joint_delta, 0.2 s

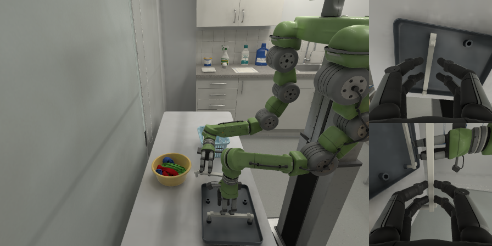R joints 0 -18 31 72 100 -90 -65, 461 31 167, 23 92 -30, 7 30 95, 5, tips 18 -9 146, 18 11 146, -18 11 146, -18 -9 145. L joints -3 -34 54 78 143 116 -124, 399 174 93, 6 -2 -100, 1 -100 2, 26, tips 18 21 146, 18 -22 146, -18 -21 146, -18 20 146. Torso joints 788. Base. Camera 593 808 821, -4 -89 -45, -100 6 -2

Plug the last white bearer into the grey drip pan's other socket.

R500500500499500500500495t500533479i500450455m500452459r500544465 L518494492555532519690501t500501501i500500500m500499500r500501500 B500500500
